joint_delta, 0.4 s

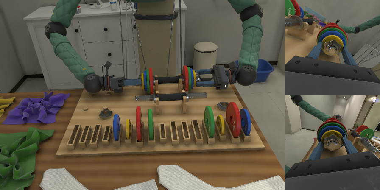R joints 29 28 -65 88 -43 54 -129, 584 108 75, -28 96 0, 87 25 43, 64. L joints -19 39 0 99 132 -69 92, 510 358 76, 27 -96 0, -93 -26 26, 64. Torso joints 855. Camera 1484 443 613, -79 -29 -54, -30 95 -7

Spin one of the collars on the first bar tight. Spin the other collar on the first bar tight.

R481492530500469516350477 L500528474502531524646481
